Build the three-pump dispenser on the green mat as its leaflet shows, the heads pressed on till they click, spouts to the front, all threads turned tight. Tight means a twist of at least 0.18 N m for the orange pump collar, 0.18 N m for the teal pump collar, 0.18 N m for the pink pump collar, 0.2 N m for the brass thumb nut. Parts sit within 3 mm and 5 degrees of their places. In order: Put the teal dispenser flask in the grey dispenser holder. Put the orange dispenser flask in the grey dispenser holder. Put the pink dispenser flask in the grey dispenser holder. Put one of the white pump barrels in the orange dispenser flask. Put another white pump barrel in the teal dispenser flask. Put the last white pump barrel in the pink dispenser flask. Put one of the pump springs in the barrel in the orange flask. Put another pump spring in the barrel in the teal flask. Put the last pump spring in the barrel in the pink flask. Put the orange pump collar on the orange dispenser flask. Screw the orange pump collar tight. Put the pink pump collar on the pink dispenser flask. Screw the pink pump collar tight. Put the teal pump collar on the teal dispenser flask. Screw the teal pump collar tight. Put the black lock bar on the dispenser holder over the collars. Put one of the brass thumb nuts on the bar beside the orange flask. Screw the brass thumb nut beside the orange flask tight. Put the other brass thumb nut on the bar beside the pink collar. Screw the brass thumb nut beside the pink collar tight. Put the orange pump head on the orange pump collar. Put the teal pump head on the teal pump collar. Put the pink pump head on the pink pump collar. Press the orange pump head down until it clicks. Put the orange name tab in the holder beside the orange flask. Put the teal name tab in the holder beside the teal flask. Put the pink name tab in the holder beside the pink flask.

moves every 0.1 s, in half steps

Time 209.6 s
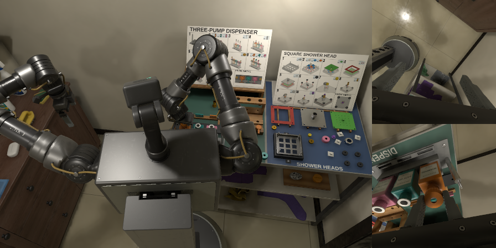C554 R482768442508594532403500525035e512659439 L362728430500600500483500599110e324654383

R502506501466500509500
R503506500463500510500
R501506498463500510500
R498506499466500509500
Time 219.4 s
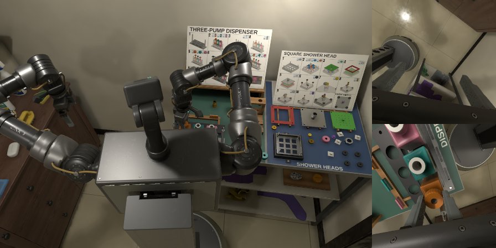C554 R482770442499600501466500406035e537676448 L363728430500600500483500599110e324654383

R498500499497598500500
R501500498498564499500
R501500498500532500500
hold
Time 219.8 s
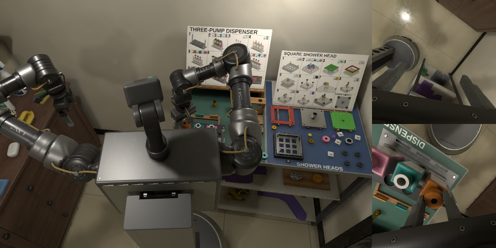C554 R482771442500600500417500444035e538678448 L363728430500600500483500599110e324654383

hold
hold
R498500499499500502510
hold
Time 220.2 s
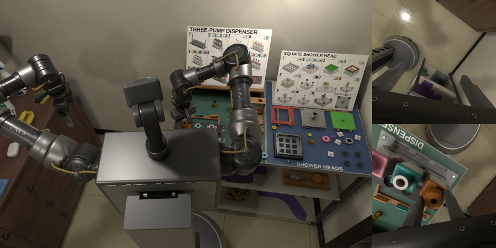C554 R482771442499600500417499445045e538678448 L363728430500600500483500599110e324654383

hold
hold
R502500501500484500500
R502500501501456498500e494488498
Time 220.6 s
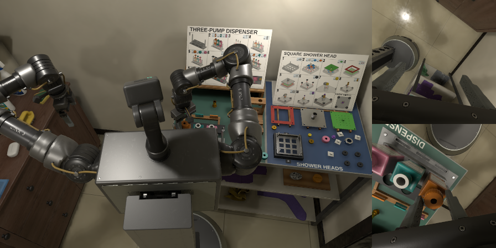C554 R482771442499600500422499438045e538678448 L363728430500600500483500599110e324654383

R500498500501426498500
R498498499500402500500
R501500498500386500500e495484496
R501500498500382500500
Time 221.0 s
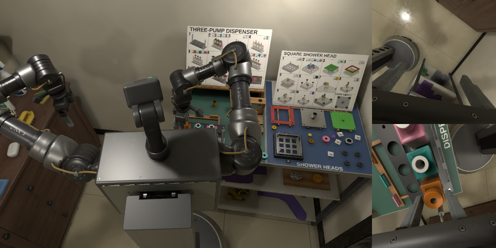C554 R482771442500600500485500401045e537675448 L363728430500600500483500599110e324654383

R500500500500382500500
R500500500500380500500
R500500500502382501500e494482495
R500500500502382501500
